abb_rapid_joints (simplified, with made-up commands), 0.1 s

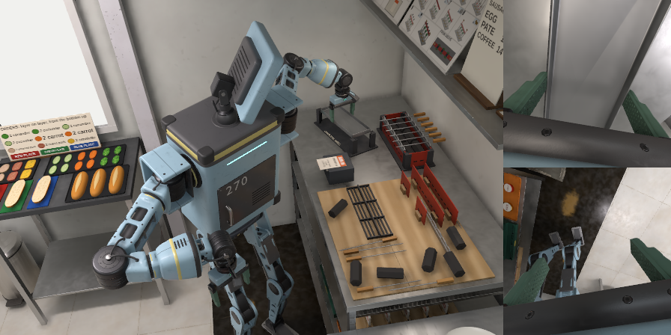R joints 87 67 -91 136 78 -85 70, 298 -269 134, 0 0 -100, 0 -100 0, 110. L joints 87 137 -116 73 111 -61 -89, -157 769 97, -2 0 -100, -30 -95 0, 98. Torso joints 509. Base. Camera 1148 -717 1337, -65 45 -61, 64 76 -12
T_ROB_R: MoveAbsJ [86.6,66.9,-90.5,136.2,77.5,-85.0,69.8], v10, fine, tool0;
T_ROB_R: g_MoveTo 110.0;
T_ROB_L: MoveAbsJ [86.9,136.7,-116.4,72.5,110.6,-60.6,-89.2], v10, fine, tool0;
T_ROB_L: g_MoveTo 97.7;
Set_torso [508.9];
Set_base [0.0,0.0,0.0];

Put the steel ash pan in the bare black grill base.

T_ROB_L: MoveAbsJ [87.4,136.5,-116.9,72.3,110.5,-60.3,-89.3], v20, fine, tool0;
T_ROB_L: g_MoveTo 86.0;
